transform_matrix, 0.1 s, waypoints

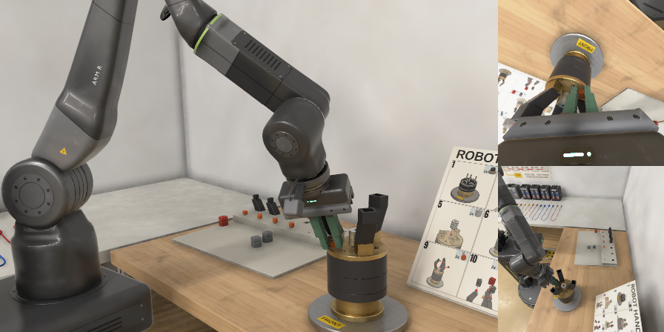R 363 -379 152, 45 1 -90, -36 92 -17, 13. Base. Camera -394 -896 466, 72 67 -19, 67 -74 -4
matrix: -0.822 -0.355 0.446 0.363 -0.394 0.919 0.006 -0.379 -0.412 -0.171 -0.895 0.152; gripper: 0.013
base: 0.000 0.000 0.000

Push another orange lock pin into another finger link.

matrix: -0.821 -0.355 0.446 0.368 -0.394 0.919 0.007 -0.377 -0.413 -0.171 -0.895 0.153; gripper: 0.000
